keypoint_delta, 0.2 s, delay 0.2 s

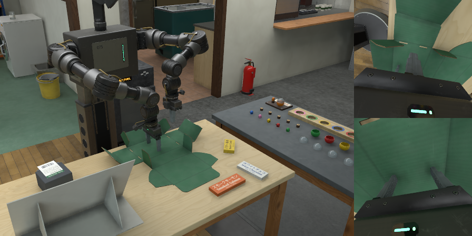R -122 901 1506, 7 100 5, -60 0 80, 88. L -22 794 1592, 2 100 -3, 60 -3 -80, 0. Base. Camera 916, 0 44 90, 100 0 0

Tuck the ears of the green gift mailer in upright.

R499511500503500498498500505 L562495419508499489508501489 B500500500
